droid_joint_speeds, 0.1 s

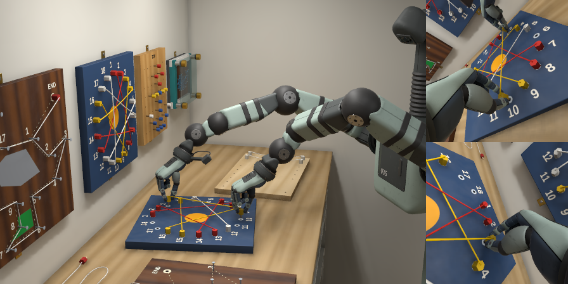R joints 116 12 20 51 12 -29 -29, 723 -223 872, 1 2 -100, 98 18 1, 2, tips 12 29 105, 14 49 106, 5 38 52, -8 36 47. L joints 128 -9 55 88 51 2 5, 540 -79 872, 5 -4 -100, -99 10 -5, 1, tips 12 -30 104, 13 -50 105, 6 -37 53, -8 -36 46. Torso joints 601. Base. Camera 947 1332 1482, -22 -94 -27, -97 23 -1

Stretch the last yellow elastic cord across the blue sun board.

[0.07, -0.01, 0.01, 0.10, 0.03, 0.04, 0.02, 1.00, 0.000, 0.000, 0.000, 0.000, 0.000, 0.000, 0.000, 0.000, 0.000, 0.000, 0.000, 0.000, 0.01, 0.02, 0.00, 0.04, 0.00, 0.01, 0.01, 1.00, 0.000, 0.000, 0.000, 0.000, 0.000, 0.000, 0.000, 0.000, 0.000, 0.000, 0.000, 0.000, 0.000, 0.000, 0.000, 0.00]
